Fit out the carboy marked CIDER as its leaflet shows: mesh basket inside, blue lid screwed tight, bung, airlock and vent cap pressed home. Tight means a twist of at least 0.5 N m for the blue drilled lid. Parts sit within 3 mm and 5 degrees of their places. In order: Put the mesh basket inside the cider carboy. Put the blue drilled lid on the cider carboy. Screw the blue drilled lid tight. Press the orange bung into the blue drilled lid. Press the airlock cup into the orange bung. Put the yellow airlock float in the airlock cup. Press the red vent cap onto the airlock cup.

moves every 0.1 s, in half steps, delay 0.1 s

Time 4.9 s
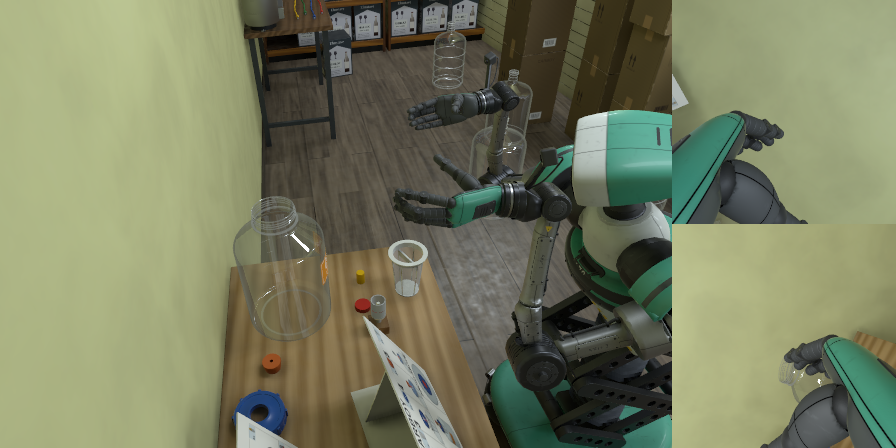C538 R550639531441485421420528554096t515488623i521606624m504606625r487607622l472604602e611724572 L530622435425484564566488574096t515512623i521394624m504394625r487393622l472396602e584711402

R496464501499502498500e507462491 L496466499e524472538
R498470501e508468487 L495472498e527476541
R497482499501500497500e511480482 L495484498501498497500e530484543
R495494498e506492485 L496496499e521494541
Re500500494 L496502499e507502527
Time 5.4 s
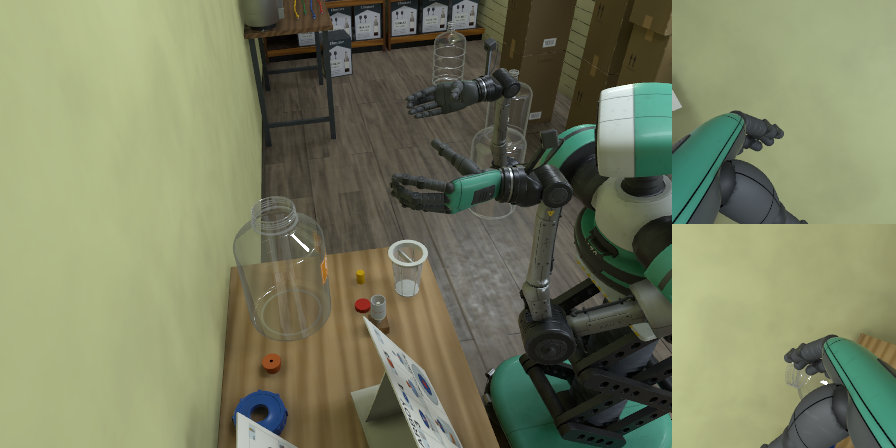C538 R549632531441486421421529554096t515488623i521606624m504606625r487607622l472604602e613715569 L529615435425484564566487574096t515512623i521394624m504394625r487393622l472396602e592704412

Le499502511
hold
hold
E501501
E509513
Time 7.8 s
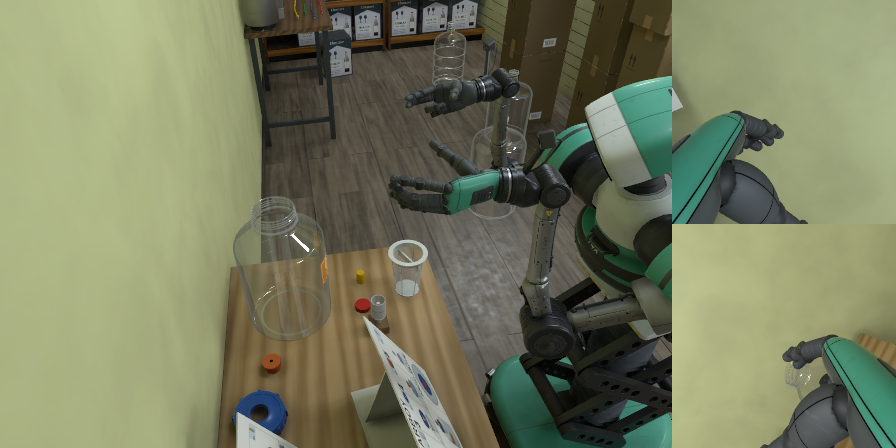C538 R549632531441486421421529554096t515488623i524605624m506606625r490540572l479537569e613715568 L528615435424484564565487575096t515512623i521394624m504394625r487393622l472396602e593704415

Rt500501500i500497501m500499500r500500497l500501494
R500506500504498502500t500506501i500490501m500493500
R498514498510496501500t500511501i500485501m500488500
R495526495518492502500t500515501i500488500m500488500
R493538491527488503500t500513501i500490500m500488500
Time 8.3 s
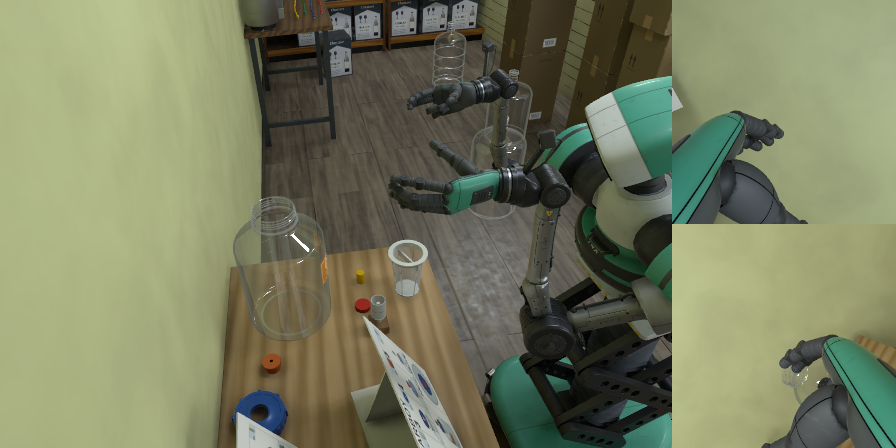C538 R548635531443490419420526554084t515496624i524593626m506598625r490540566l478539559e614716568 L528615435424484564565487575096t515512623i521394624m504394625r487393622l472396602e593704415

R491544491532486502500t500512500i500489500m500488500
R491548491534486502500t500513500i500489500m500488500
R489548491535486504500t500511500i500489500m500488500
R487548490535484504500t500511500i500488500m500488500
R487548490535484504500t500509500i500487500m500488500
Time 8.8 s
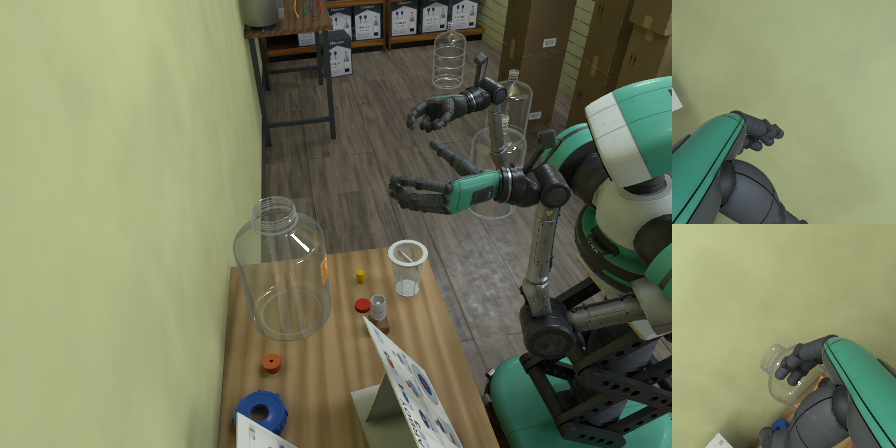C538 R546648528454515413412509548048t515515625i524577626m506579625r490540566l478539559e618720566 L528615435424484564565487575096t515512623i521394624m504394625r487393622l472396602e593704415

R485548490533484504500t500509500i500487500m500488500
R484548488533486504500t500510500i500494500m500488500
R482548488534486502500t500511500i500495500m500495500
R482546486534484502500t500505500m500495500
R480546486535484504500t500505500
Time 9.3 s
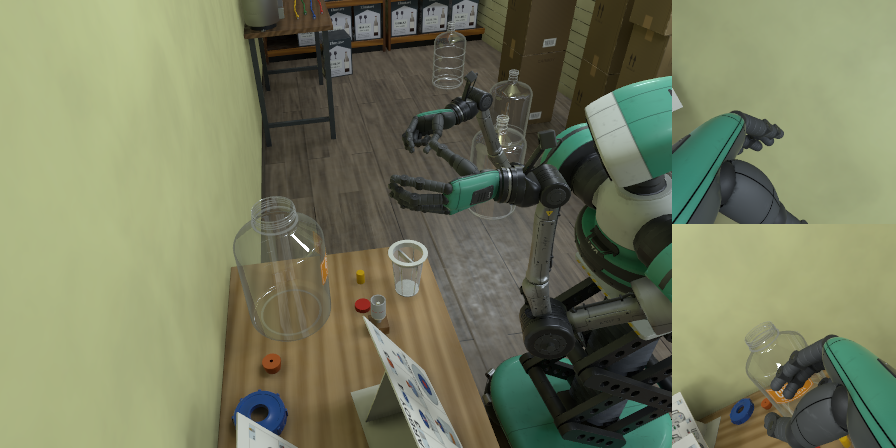C538 R542663525467542416406494534019t515529625i524563626m506564626r490540566l478539559e621720567 L528615435424484564565487575096t515512623i521394624m504394625r487393622l472396602e593704415

R480548486535486504500t500504499i499496499m500495499l501501500
R482548484535486504500t500502500i500499500m500499500
R482546484535486504500
R482546484535486504500
R484546482533484504500i500501500
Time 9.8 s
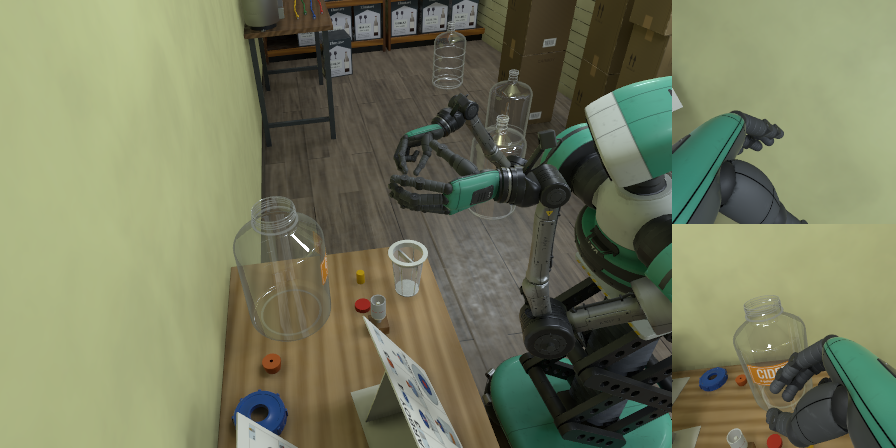C538 R537677522477568430403484517013t515532625i524561626m506561625r490540566l479539559e622716571 L528615435424484564565487575096t515512623i521394624m504394625r487393622l472396602e593704415

R484544482533484504500
R486544482535486504500
R489544479535486504500
R491542479533486504500
R493542479533486504500
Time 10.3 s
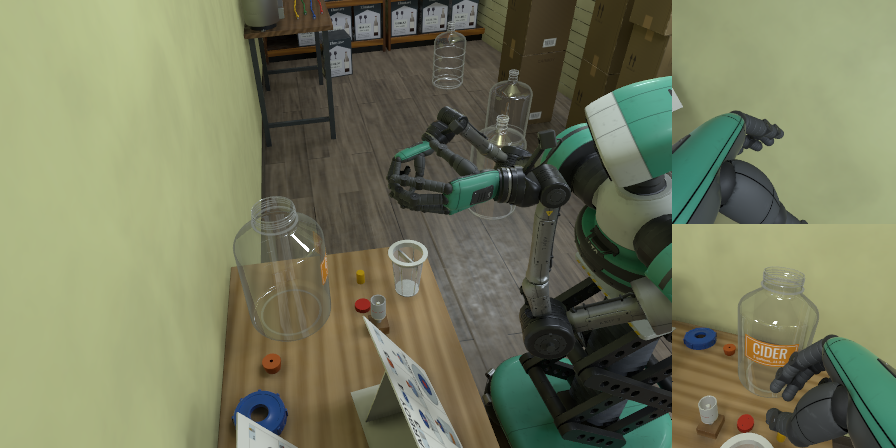C538 R533690518485586452402480496014t515532625i524561626m506561626r490540566l479539559e621709576 L528615435424484563565487575096t515512623i521394624m504394625r487393622l472396602e593704415

R496542480535484504500
R497540478535484504500
R501540478533486504500
R504540479533486504500
R506538479533484504500
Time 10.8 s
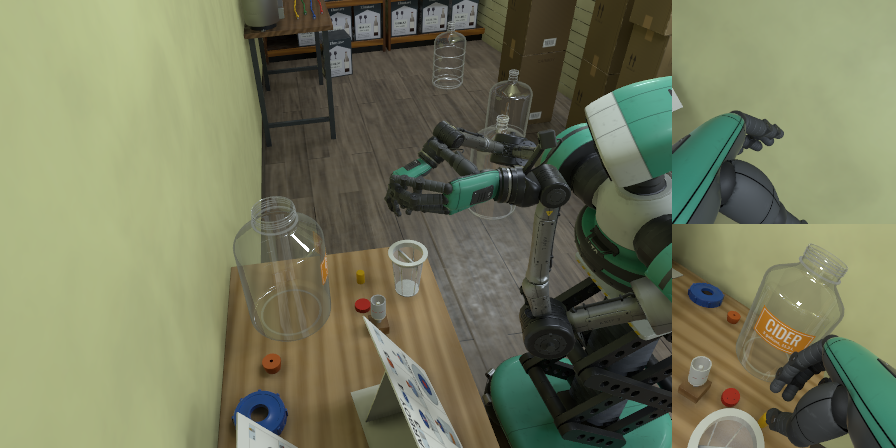C538 R532702514488597480404483477014t515532625i524561626m506561626r490540566l479539559e618700580 L528615435424484563565487575096t515512623i521394624m504394625r487393622l472396602e593704415

R506536479535484504500
R508538479535484504500e473492491
R508538481533484504500
R506536483533486504500
R506534485533486504500
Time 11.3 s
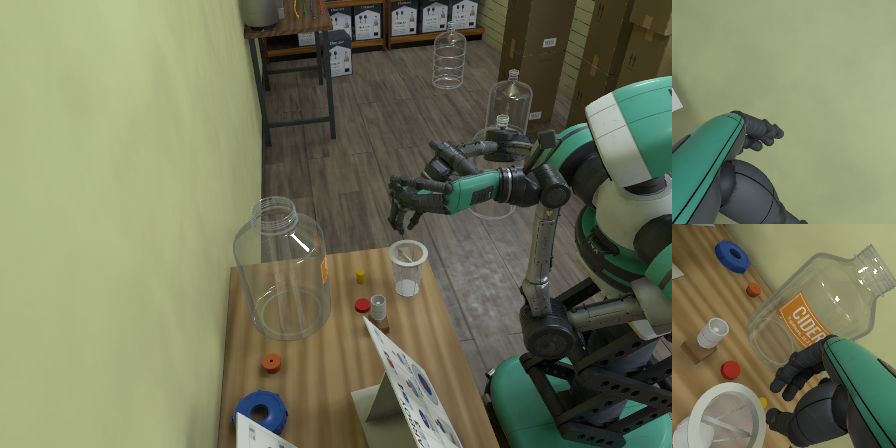C538 R533713510487599510409492458014t515532625i524561626m506561626r490540566l479539559e611695579 L528615435424484563565487575096t515512623i521394624m504394625r487393622l472396602e593704415

R505526489525488503500
R501516494514492500500
R500508496508496501500
R500504498506498501500
R502502498
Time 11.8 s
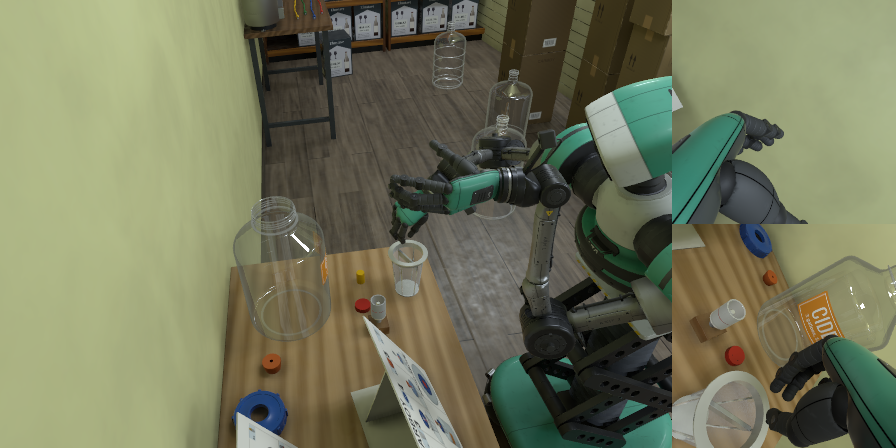C538 R534718508484595526413499451014t515532625i524561626m506561626r490540566l479539559e606698576 L528615435424484564565487575096t515512623i521394624m504394625r487393622l472396602e593704415

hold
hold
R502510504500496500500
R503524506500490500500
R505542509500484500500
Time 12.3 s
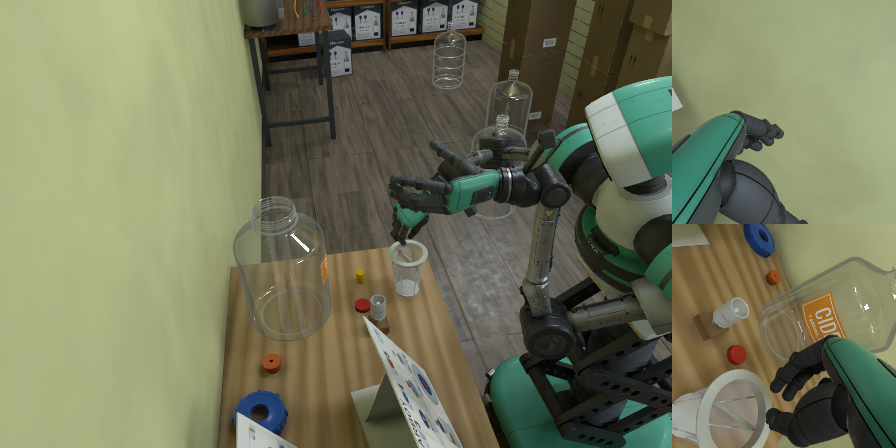C538 R534720508484595527414500449014t515532625i524561626m506561626r490540566l479539559e607698576 L528615435424484564565487575096t515512623i521394624m504394625r487393622l472396602e593704415

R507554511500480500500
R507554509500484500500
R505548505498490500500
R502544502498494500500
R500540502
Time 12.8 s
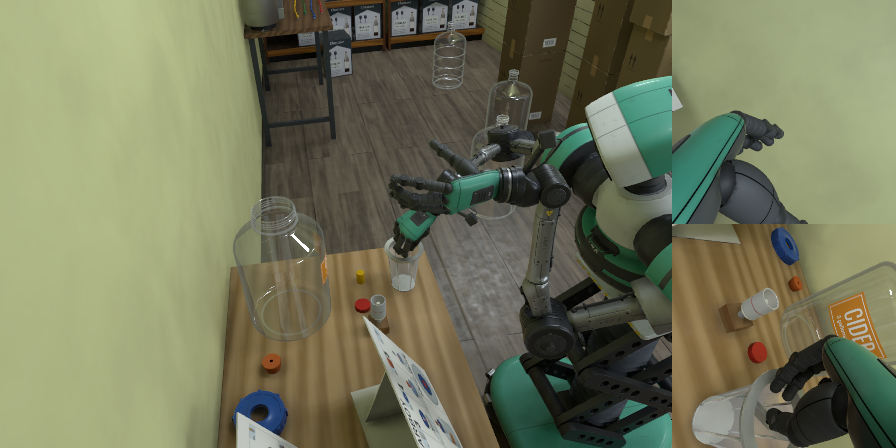C538 R535734510481595524422500438014t515532625i524561626m506561626r490540566l479539559e615694581 L528615435424484564565487575096t515512623i521394624m504394625r487393622l472396602e593704415

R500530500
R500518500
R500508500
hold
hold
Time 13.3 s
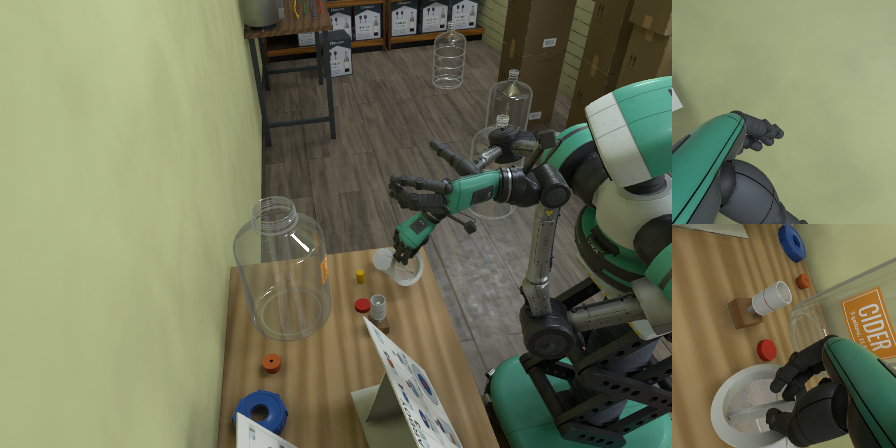C538 R535739510481595524422500437014t515532625i524561626m506561626r490540566l479539559e616695581 L528615435424484564565487575096t515512623i521394624m504394625r487393622l472396602e593704415

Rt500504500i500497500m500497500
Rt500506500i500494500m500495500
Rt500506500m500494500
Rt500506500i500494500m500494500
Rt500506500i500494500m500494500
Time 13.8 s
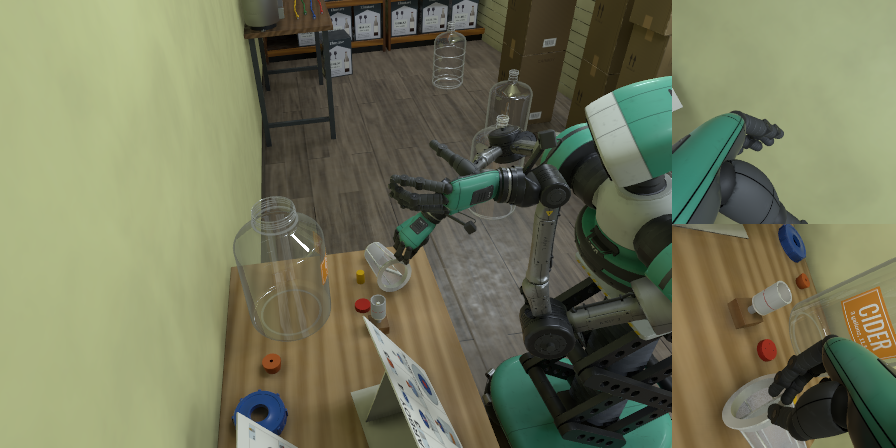C538 R535739510481595524422500437003t515538625i524556626m506556626r490540566l479539559e616695581 L528615435424484564565487575096t515512623i521394624m504394625r487393622l472396602e593704415

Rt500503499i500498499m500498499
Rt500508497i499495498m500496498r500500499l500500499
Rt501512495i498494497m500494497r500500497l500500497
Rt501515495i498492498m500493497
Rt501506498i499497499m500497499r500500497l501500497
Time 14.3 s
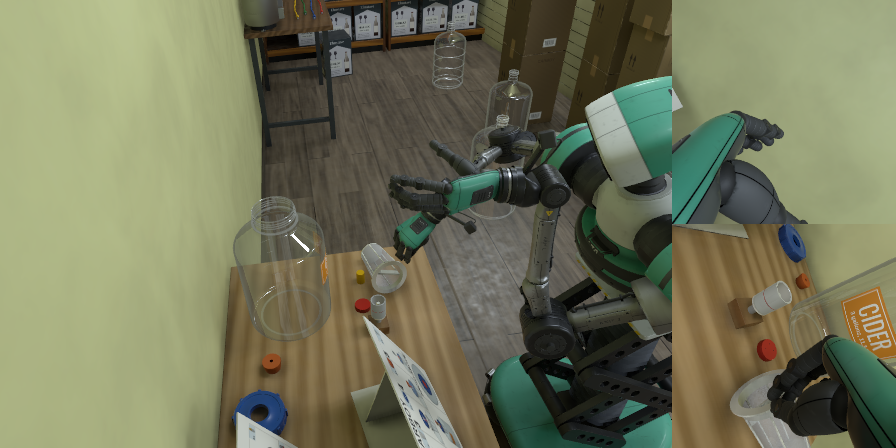C538 R535739510481595524422500437000t515544624i523551625m506551625r490540564l479539558e616695581 L528615435424484564565487575096t515512623i521394624m504394625r487393622l472396602e593704415

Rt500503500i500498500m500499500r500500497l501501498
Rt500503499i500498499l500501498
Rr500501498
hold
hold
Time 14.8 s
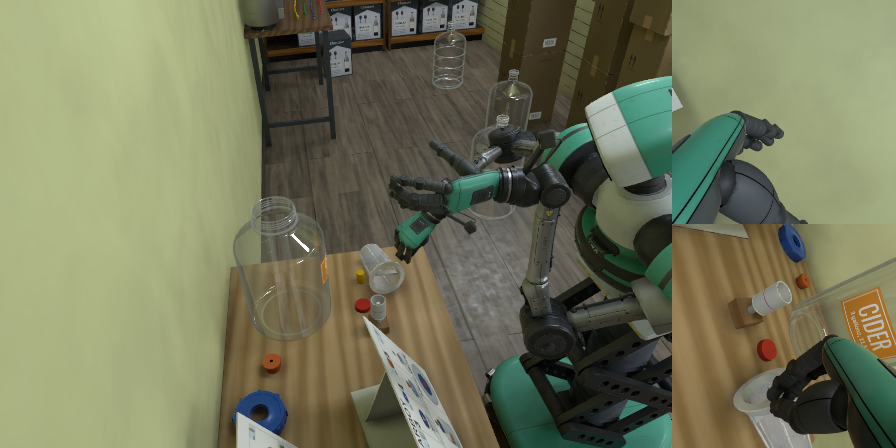C538 R535739510481595524422500437000t515543624i524552625m507552625r490540561l478540555e616695581 L528615435424484564565487575096t515512623i521394624m504394625r487393622l472396602e593704415

Rr500501500
R500492500t500501500i500501500m500502500
R500478500t499481504i503519504m501520504r500500502l500500502
R497466504502502502500t499457502i502540503m501537503r500498503l501498503
R487456512502506502500t500450499i502545500m500546500r500498504
R473460523504514503500i499534496l501499503
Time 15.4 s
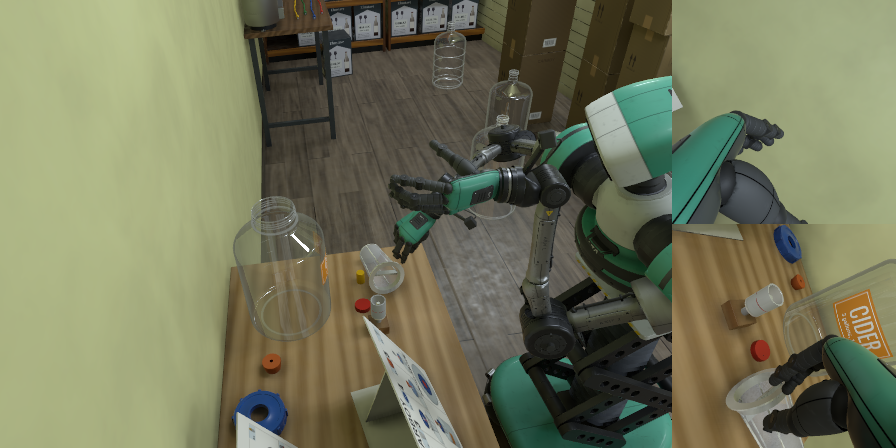C538 R535735511480595524422500438028t514526628i527570629m507569629r490541562l478540556e615694581 L528615435424484564565487575096t515512623i521394624m504394625r487393622l472396602e593704415

R452478540509522505500t501482496i497517496m499519496r500500502l500500502
R438498552513528507500
R432506557513532507500r500501501
R436512552513530507500
R441522547511526509500
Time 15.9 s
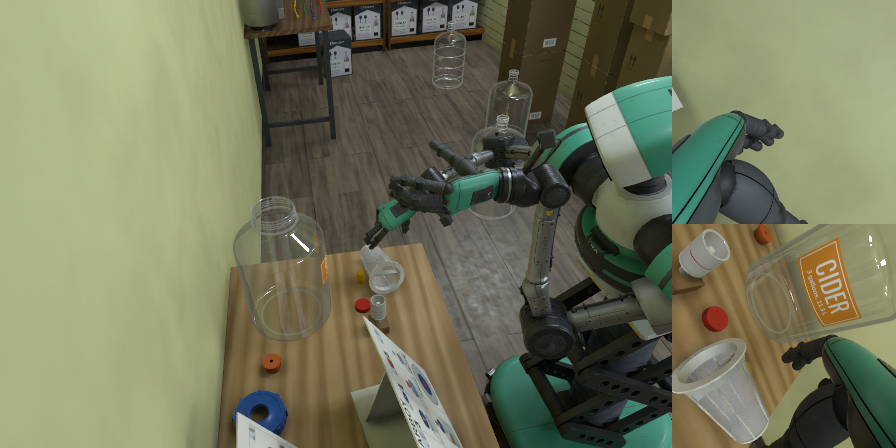C538 R521731524484591537409501458096t515490624i524604625m507604625r490540565l479539559e610698578 L528615435424484563565487575096t515512623i521394624m504394625r487393622l472396602e593704415

R458530535509520507500
R478536519
R493530505502504502500
R500520500
R502508500
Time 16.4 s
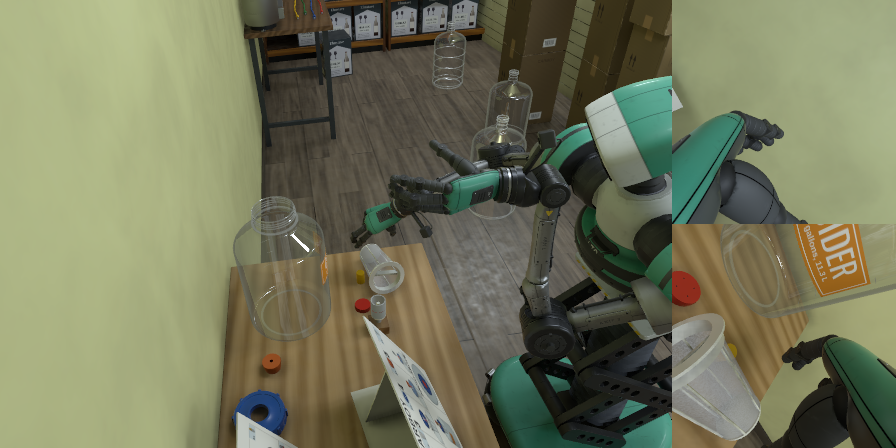C538 R514738531486589544405500469096t515490624i524604625m507604625r490540566l479539559e607703573 L528615435424484564565487575096t515512623i521394624m504394625r487393622l472396602e593704415

hold
R500500500
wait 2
R498510504t500504501i500498500m500499500
R497524508t500509502i500496501m500497500
R496540515t500503500i500497500
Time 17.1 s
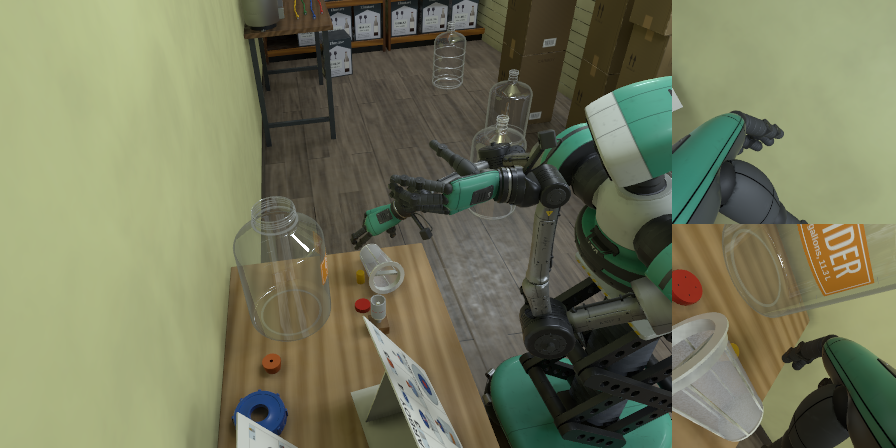C538 R514740531486588544405500469096t515491624i524603625m507604625r490540566l479539559e608704573 L528615435424484564565487575096t515512623i521394624m504394625r487393622l472396602e593704415

R496550517t499500500m500497500
R497552512t500497500
R497546506
R500542502
R500538500t500502500i500496500m500497500
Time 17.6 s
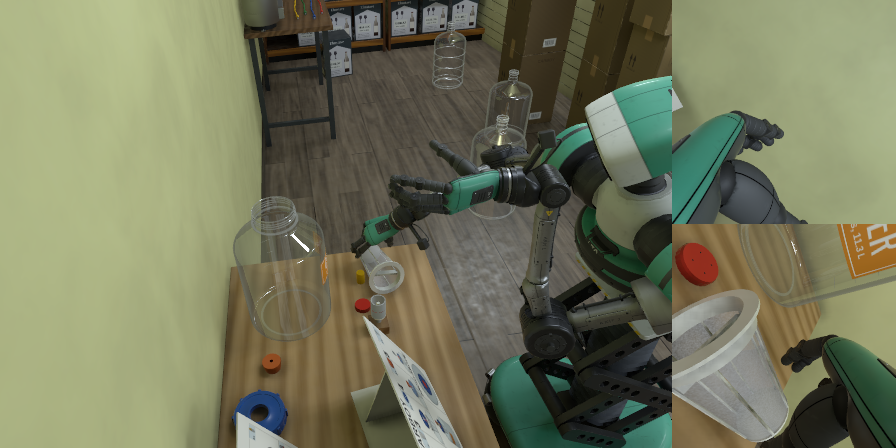C538 R513752535486589544405500469092t515493625i524600625m506600625r490540566l479539559e610707573 L528615435424484564565487575096t515512623i521394624m504394625r487393622l472396602e593704415

R500530500t500503499m500496500
R500520500
R502510500t500502500i500498500m500497500
Ri500501500m500499500
R500498500i500501500
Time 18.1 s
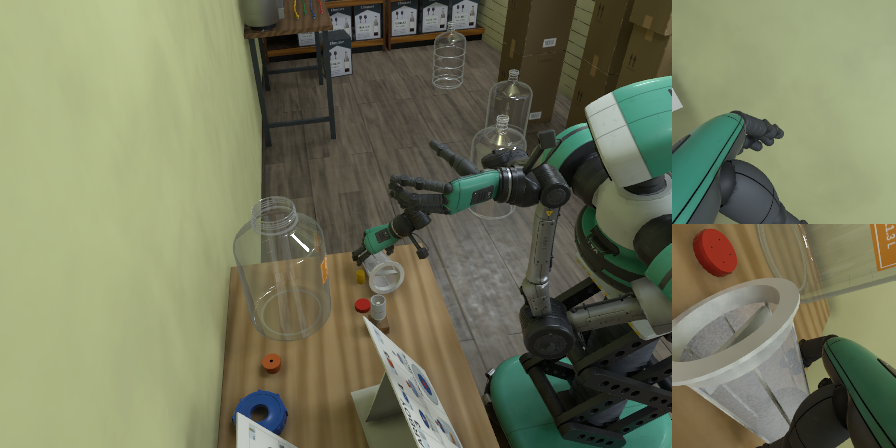C538 R513760535486589544405500469084t515496624i524596625m506596625r490540566l479539559e611709572 L528615435424484564565487575096t515512623i521394624m504394625r487393622l472396602e593704415

Rt500503500i500496500m500497500
Rt500509499i500489500m500491500
Rt500511499i500487500m500488500
Rt500510500i500494500m500495500
Rt500499500i500500501m500495500
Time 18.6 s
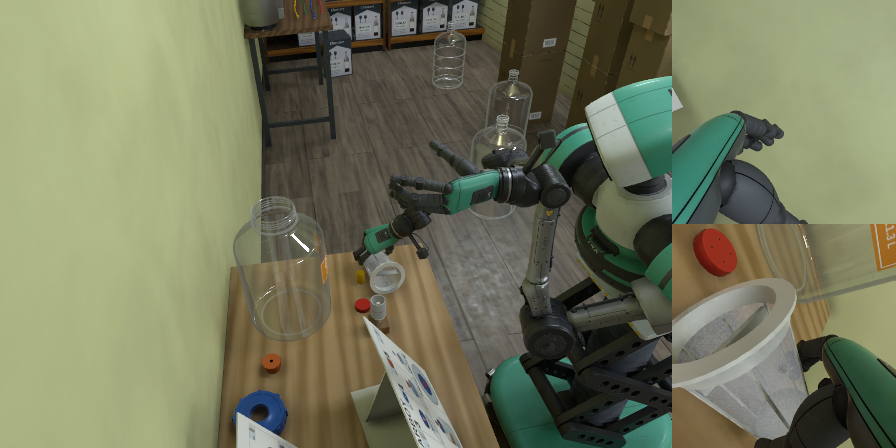C538 R513760535486588544405500469069t515504624i524588625m506587625r490540566l479539559e611709572 L528615435424484564565487575096t515512623i521394624m504394625r487393622l472396602e593704415

Rt500507501i500496500m500498500
Rt501516500i499491500m500493499r500500498l500501498
Rt501527498i499487499m500491498r500500497l501500497
Rt501527498i499487500m500489499l501501497
Rr500500497l501501498
Rr500500497l500500498
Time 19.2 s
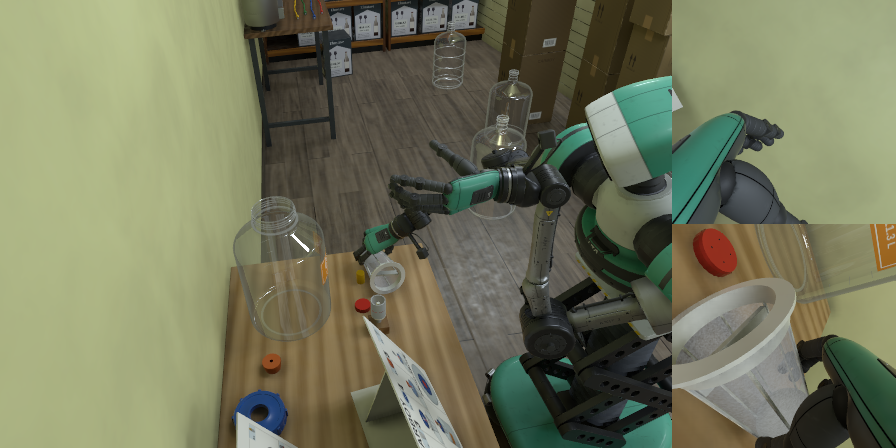C538 R513760535486588544405500469066t515506624i524587625m507586625r490540563l479540556e611709572 L528615435424484564565487575096t515512623i521394624m504394625r487393622l472396602e593704415

Ri499486499m499488498l500500498
Rr500500497l500500498
R500496500
R500484500m500489498r500501497l500501498
R502470500
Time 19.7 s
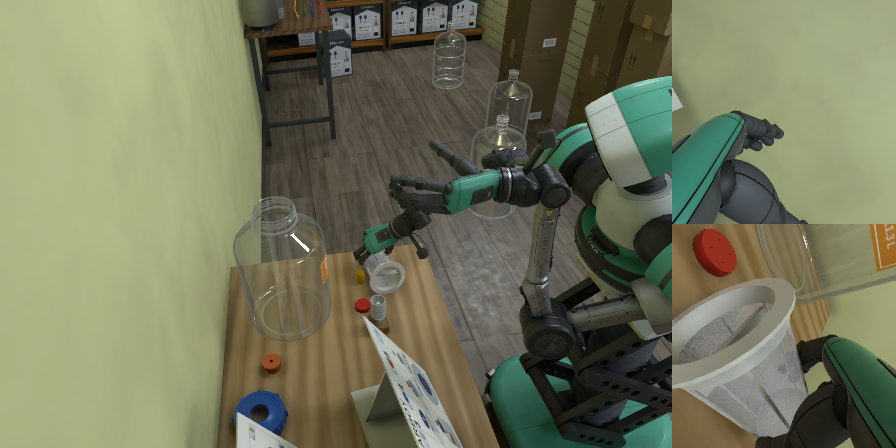C538 R513759535486588544405500469066t515505624i524587625m506586625r490540559l479540554e611709572 L528615435424484564565487575096t515512623i521394624m504394625r487393622l472396602e593704415

R505460495492502499500
R507458491482504498500r499501499l500501498
R511472489473508497500
R514488486469510496500e512484517
R516498484465510496500t502526498r500501499
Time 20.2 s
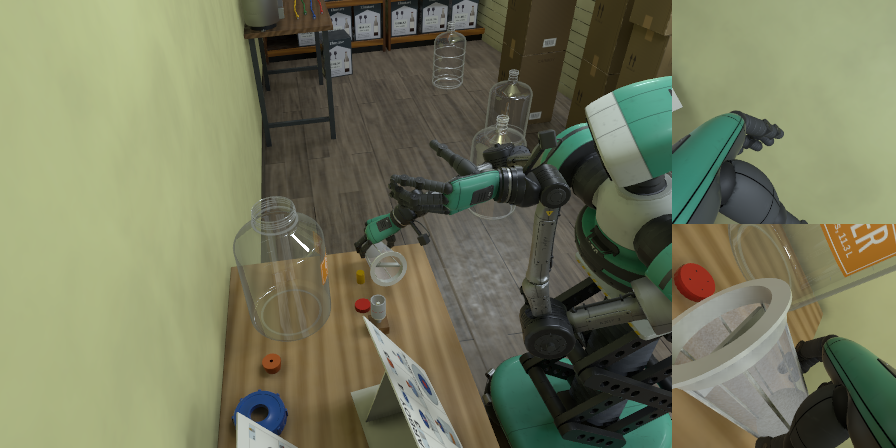C538 R515751532488594531404496473066t515505624i524587625m506586625r490541557l478542551e612706574 L528615435424484564565487575096t515512623i521394624m504394625r487393622l472396602e593704415

R516498486465510496500
R516500486465510494500
R516500486463510496500
R516500486463510496500
R516500486465510496500
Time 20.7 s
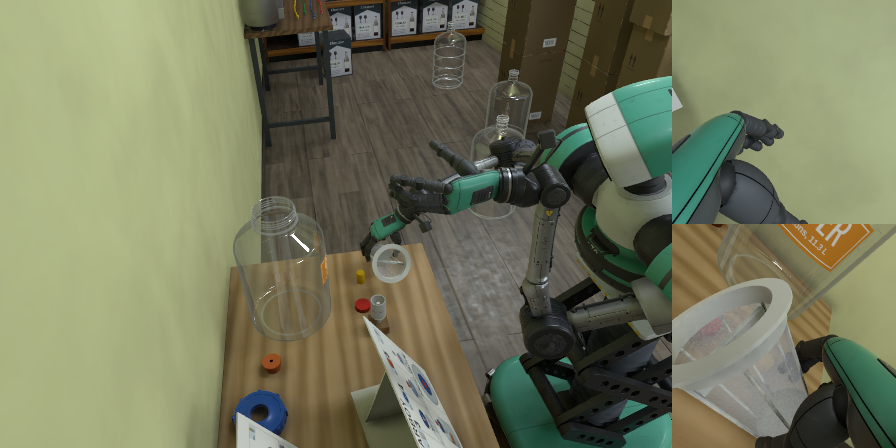C538 R519752527491600500402491485066t515505624i524587625m506586625r490542556l478542551e617702578 L528615435424484564565487574096t515512623i521394624m504394625r487393622l472396602e593704415

R514502486465510496500
R516502486465510496500
R516502486465510494500e521494510
R516502486465510494500e523496509
R516504486465510496500e525502505
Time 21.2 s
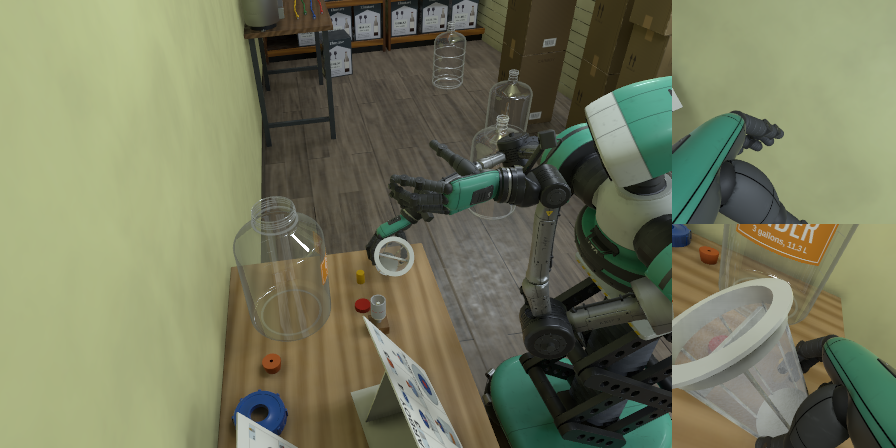C538 R523752521492594468400491497066t515505624i524587625m506586625r490542556l478542551e624701581 L528615435424484564565487574096t515512623i521394624m504394625r487393622l472396602e593704415

R518504484465510496500e527506503
R516504486465510496500e526510501
R516504486465510496500e526512501
R516506486465510496500
R518504484465510496500
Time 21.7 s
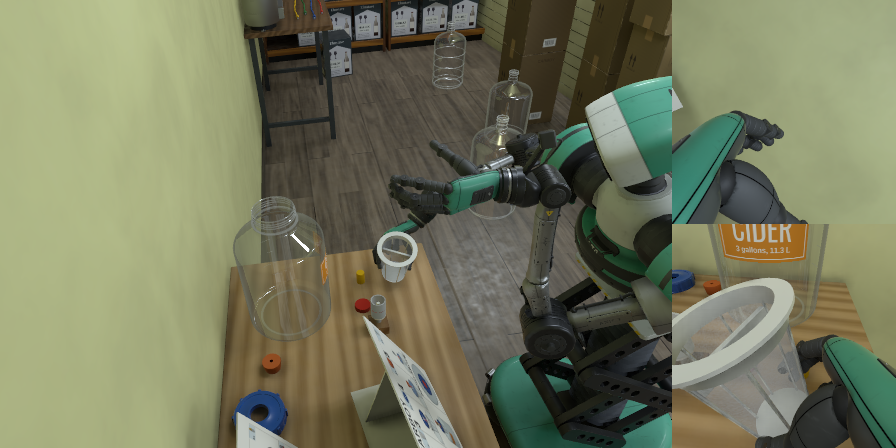C538 R527753516490579440401494510066t515505624i524587625m506586625r490542556l478542551e631703581 L528615435424484564565487575096t515512623i521394624m504394625r487393622l472396602e593704415

R518504486465510496500
R518508486465510496500
R513514488473508497500
R507522493482506498500
R503518496
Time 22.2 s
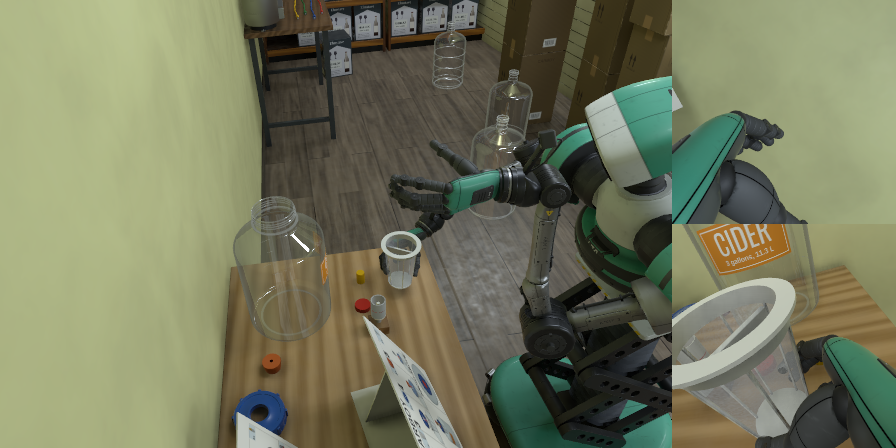C538 R531755511485560421402500519066t515505624i524587625m506586625r490542556l478542551e637707580 L528615435424484564565487575096t515512623i521394624m504394625r487393622l472396602e593704415

R502510498
R500504500500500498500
hold
R500498500500500500500
R502498500
hold
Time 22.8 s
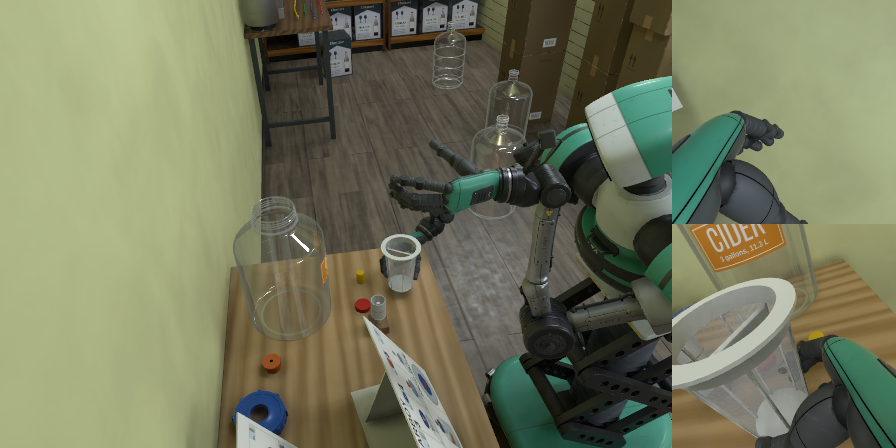C538 R531757511485557420402501520066t515505624i524587625m506586625r490542556l478542551e637708579 L528615435424484564565487575096t515512623i521394624m504394625r487393622l472396602e593704415

hold
R498502496500494500500
R493504495500488500500e470484506
R487508493500480500500
R483510492500472500500
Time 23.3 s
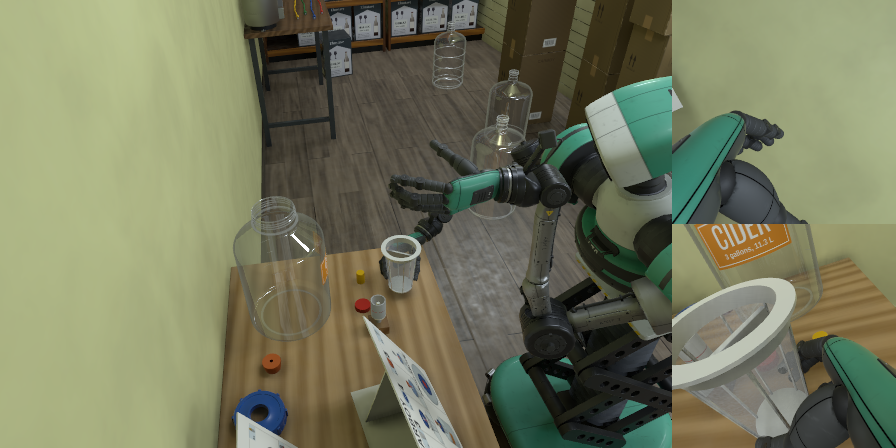C538 R531758510488557419401501515066t515505624i524587625m506586625r490542556l478542551e634707580 L529615435424484564565487575096t515512623i521394624m504394625r487393622l472396602e593704415

R484510488500466500500
R486508488500468502500t503526498r500501500
R489512489500476502500
R493514495500484500500
R498514498
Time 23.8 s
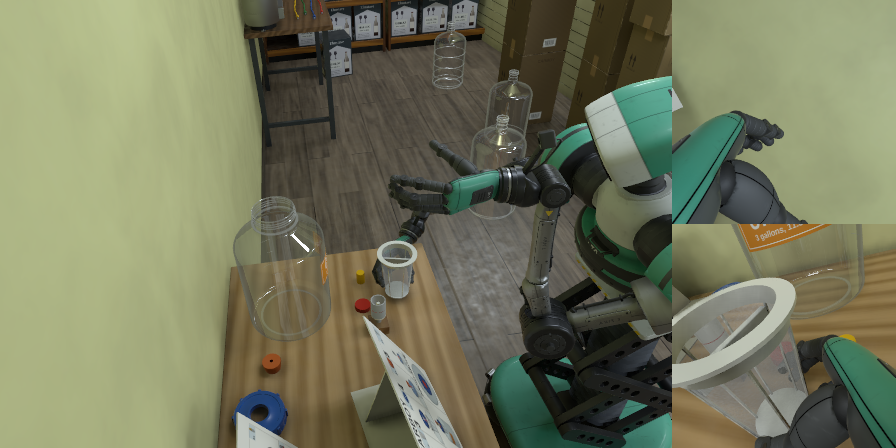C538 R528761507510557419401501488066t516505625i524587625m506586625r490543556l478542551e627717571 L528615435424484563565487575096t515512623i521394624m504394625r487393622l472396602e593704415

R500510500t501519499i499490500m500492499
Rt500507500i500497500m500497500
R500500500t500499500i500501500m500501500
Rt500499500i500501500m500501500
Rt500498500i500502500m500502500
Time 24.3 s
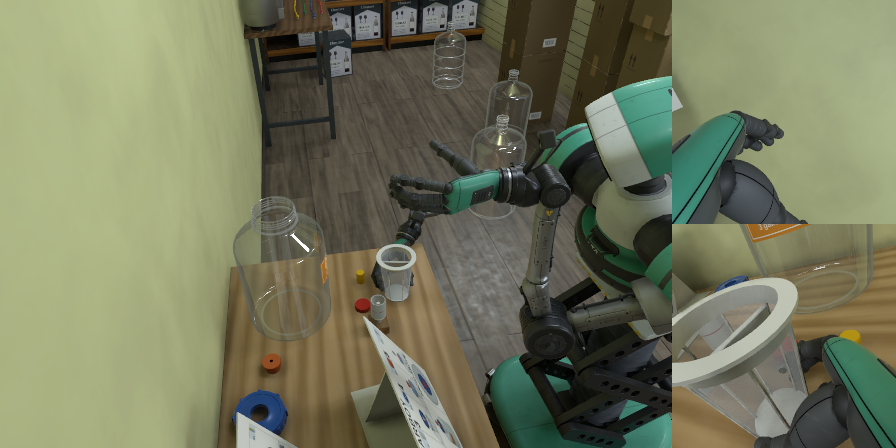C538 R527763507513557419401501485068t516504624i524588625m506587625r490543556l478542551e625719569 L528615435424484564565487575096t515512623i521394624m504394625r487393622l472396602e593704415

Rt500498500i500502500m500502500
Rt500495500i500506500m500507500r500499501l500499501
Rt500492500i500509500m500510500r500500503
Rt500494500i500507500r500499504l500499504
Rr500499503l500499503
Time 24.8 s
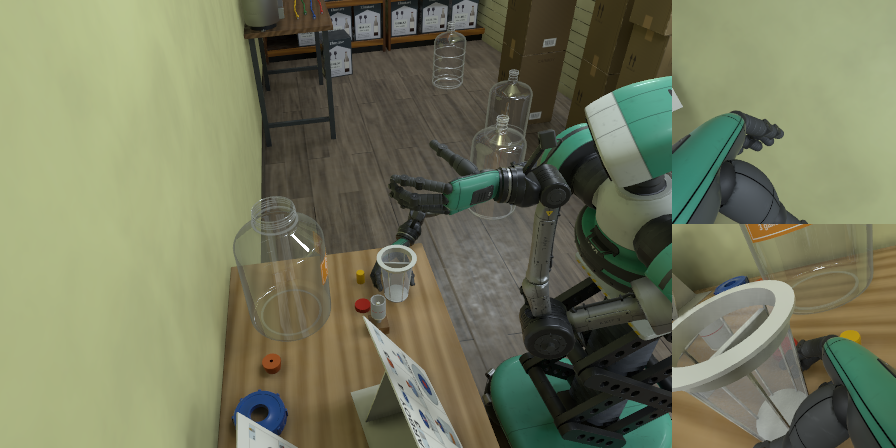C538 R527763507513557419401501485081t516498624i524595625m506594625r490542557l478541551e625719570 L528615435424484564565487575096t515512623i521394624m504394625r487393622l472396602e593704415

R500498502r500497504l501499506
R497490512r500498504
R495482525l501499504
R491468543r500500502l500500502e498478518
R489456558500498502500t500503500i500497500m500497500r500500503l500500502e497470523
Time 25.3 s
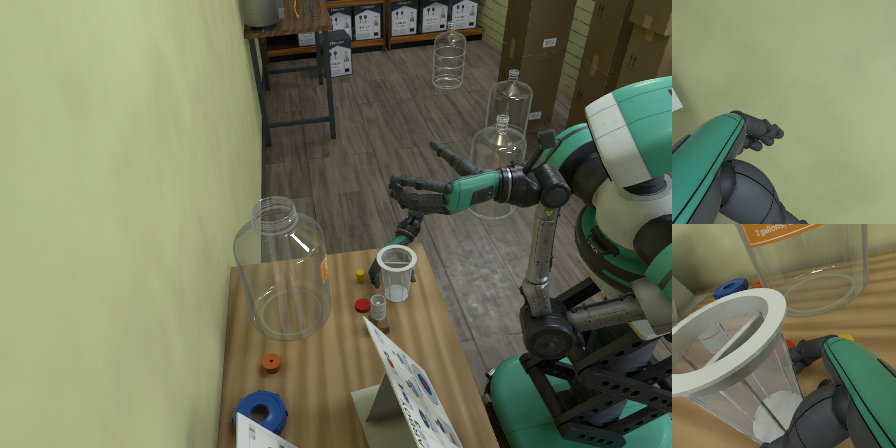C538 R527761509513557419401501486088t515495624i524598625m506598625r490540563l479539558e626718570 L528615435424484564565487575096t515512623i521394624m504394625r487393622l472396602e593704415

R486448566505492507500t500509500i500491500m500492500
R486446564512486513500t499512500i500488500m500488500
R488448548516482518500t499512500i500488500m500488500
R493454527517478520500t500511500i500488500m500488500
R497460510519478520500t500511500i500488500m500488500
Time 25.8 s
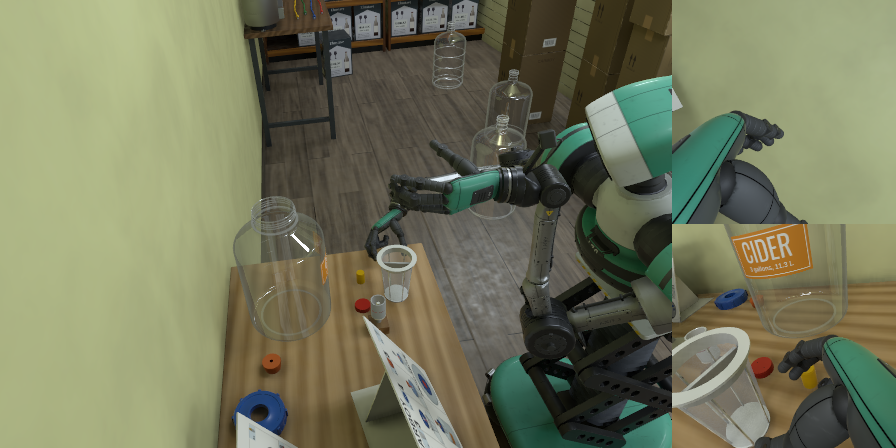C538 R524748526514565425403494477065t515506624i524586625m506587625r490540566l479539560e624710576 L528615435424484564565487575096t515512623i521394624m504394625r487393622l472396602e593704415

R498462500519478520500t500510500i500488500m500488500
R497462494519478522500t500510500i500488500m500488500
R499464492519478522500t500509500i500488500m500488500
R499464492519478522500t500510500i500495500m500495500
R501464492519478520500t500506500i500498500m500498500
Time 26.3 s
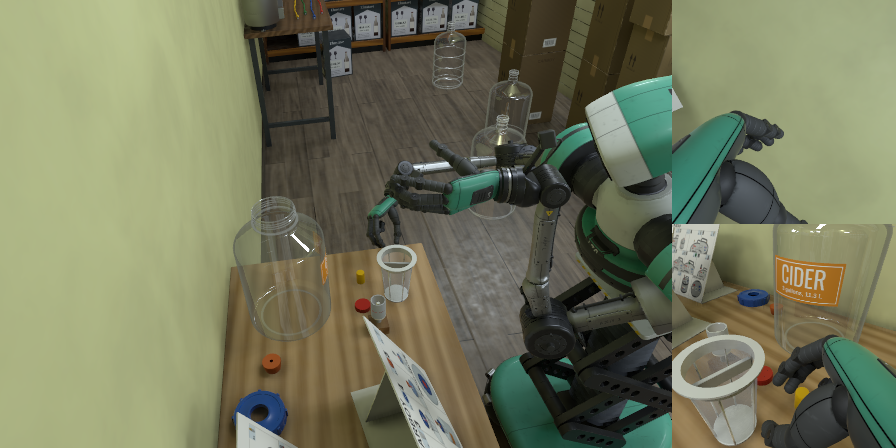C538 R523739527515580441412483455032t515521625i524568626m506569625r490540566l479539560e620705578 L528615435424484564565487575096t515512623i521394624m504394625r487393622l472396602e593704415

R501464492519478520500t500505499i500496499m500496499r500501499l500500499
R501464492519478522500t500501500i500498500m500497500r500501500
R499464492517478522500t500504499m500498499
R501466492517478520500t501512497i499495499m500496498r500500498l501500498
R503468490519478520500t500502500i500499500m500499500r500499500l501500500
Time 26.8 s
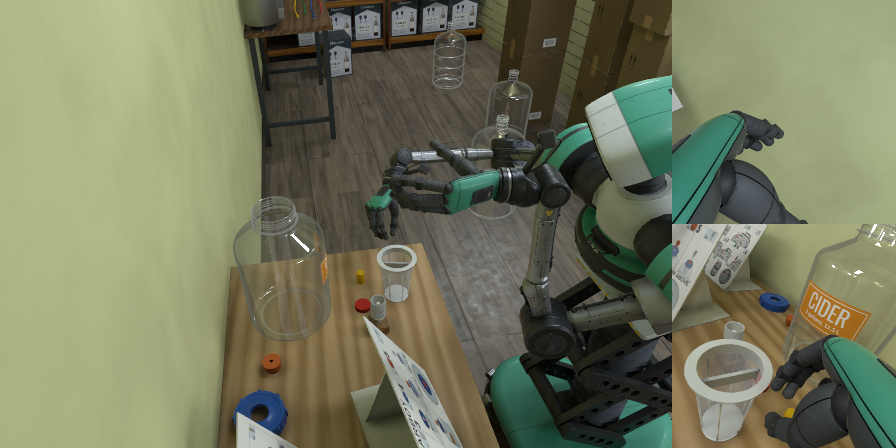C538 R523730526509591460427478435020t515528624i524564625m506563625r490541566l478539559e616701579 L528615435424484564565487575096t515512623i521394624m504394625r487393622l472396602e593704415

R505472487519478522500t501506499i499496499m500496500r500500499l500500499
R504478481519478522500t499494502i500503501m500503502r500500501l500500501
R507484477519478520500l500500501
R511488473519478520500
R512496468519478522500t500498500m500501500
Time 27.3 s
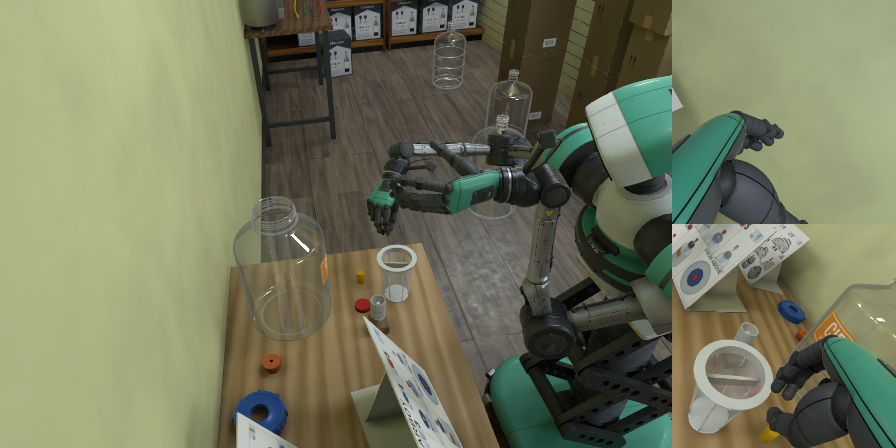C538 R523724523499597476445480419014t515533624i523562625m506562625r490540565l479539559e613698579 L528615435424484563565487575096t515512623i521394624m504394625r487393622l472396602e593704415

R514500464517478522500
R516502462517478520500
R516504462519478520500
R516506462519478522500
R518504462517478522500
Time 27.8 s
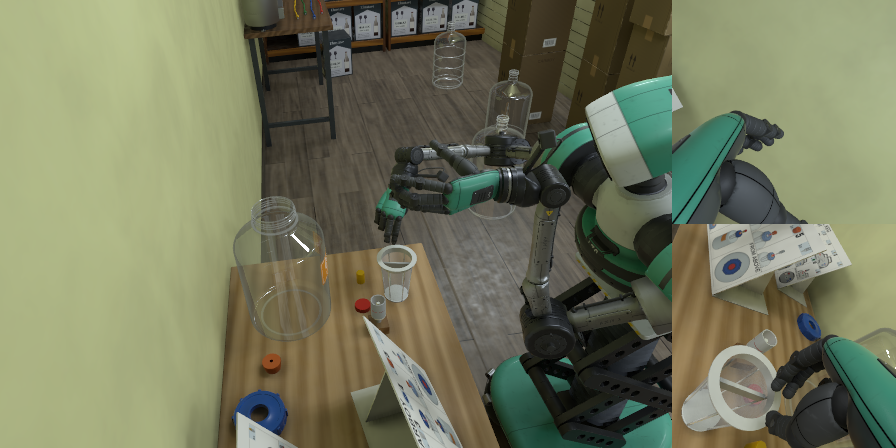C538 R526724513482598494469489406019t515530624i523563626m506564625r490540566l479539559e611698578 L528615435424484563565487575096t515512623i521394624m504394625r487393622l472396602e593704415

R516504464517480520500
R513502472512484515500
R508502481507490509500
R505502489505494505500
R502500496502496504500
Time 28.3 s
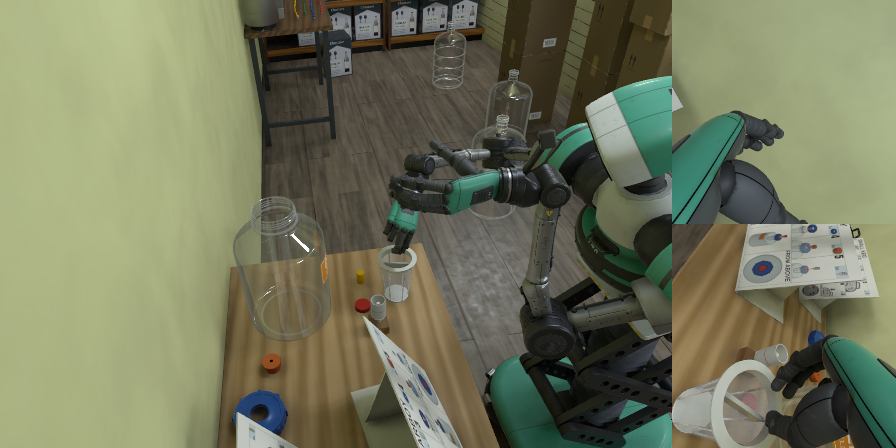C538 R528725505468595503486499401019t515530624i523563626m506564625r490540566l479539559e609699577 L528615435424484564565487575096t515512623i521394624m504394625r487393622l472396602e593704415

hold
hold
hold
R500504500
R500510502500498500500
R500512502
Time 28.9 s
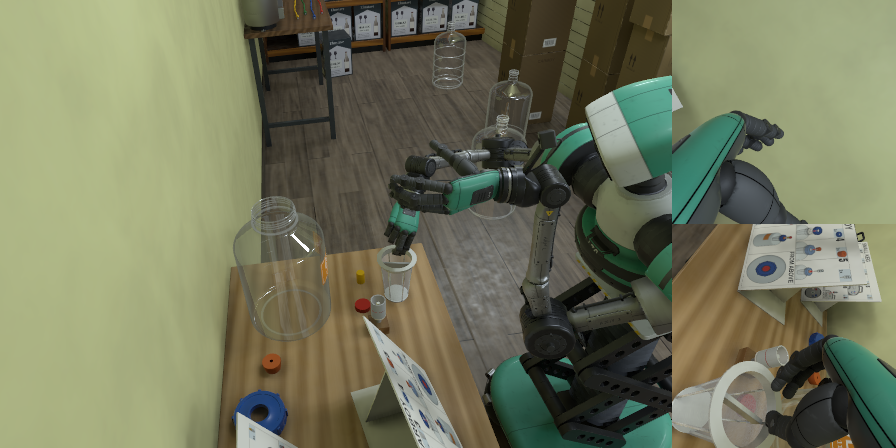C538 R528725505466594504488499401019t515530624i523563626m506564625r490540566l479539559e609699576 L528615435424484564565487575096t515512623i521394624m504394625r487393622l472396602e593704415

R498510502500498500500
R498510502500496500500
R500512502
R500512500
R500510500
